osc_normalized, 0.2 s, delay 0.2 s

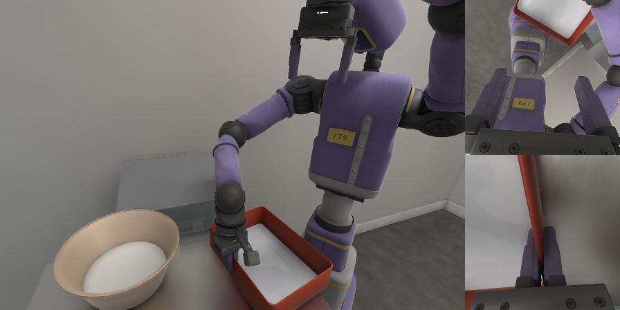R 395 -151 39, 5 11 -99, 92 -39 0, 3. L 324 -53 471, 0 0 -100, 0 -100 0, 68. Camera 724 60 486, -76 -52 -39, -57 82 4

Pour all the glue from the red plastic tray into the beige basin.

[-0.001, 0.001, 0.083, 0.000, 0.000, 0.000, 1.00, 0.000, 0.000, 0.000, 0.000, 0.000, 0.000, -1.00]
